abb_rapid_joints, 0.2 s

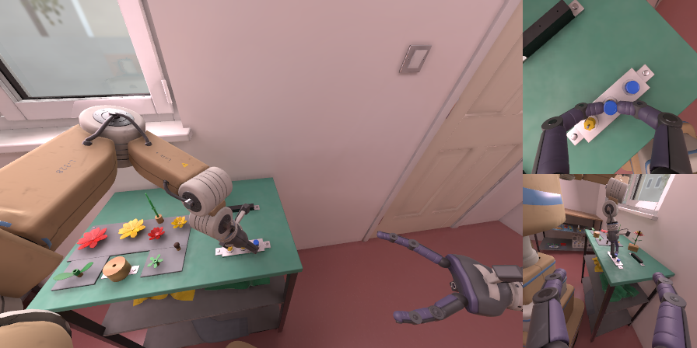R joints 38 49 -25 100 -71 38 115, 357 -154 168, -8 97 -21, 97 12 19, 126, tips 0 -74 146, 0 74 147. L joints 102 29 -116 127 -66 -29 -95, 381 196 21, 37 -7 -93, -17 -99 0, 14, tips 0 17 130, 0 -14 130. Torso joints 406. Base. Camera 112 30 530, 75 29 -60, 36 -93 0
T_ROB_R: MoveAbsJ [38.2,49.1,-25.2,100.0,-71.2,38.0,115.4], vmax, fine, tool0;
T_ROB_R: g_MoveTo 126.1;
T_ROB_R: Set_thumb [0.0,-74.4,146.1];
T_ROB_R: Set_index [0.0,73.6,146.7];
T_ROB_L: MoveAbsJ [102.1,28.7,-116.3,127.4,-65.6,-28.7,-94.9], vmax, fine, tool0;
T_ROB_L: g_MoveTo 14.3;
T_ROB_L: Set_thumb [0.0,16.5,129.8];
T_ROB_L: Set_index [0.0,-14.4,130.3];
Set_torso [406.5];
Set_base [0.0,0.0,0.0];

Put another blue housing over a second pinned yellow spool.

T_ROB_L: MoveAbsJ [101.8,28.6,-116.4,127.0,-65.4,-28.8,-95.3], vmax, fine, tool0;
T_ROB_L: g_MoveTo 0.0;
T_ROB_L: Set_thumb [0.0,14.1,128.8];
T_ROB_L: Set_index [0.0,-11.2,129.0];
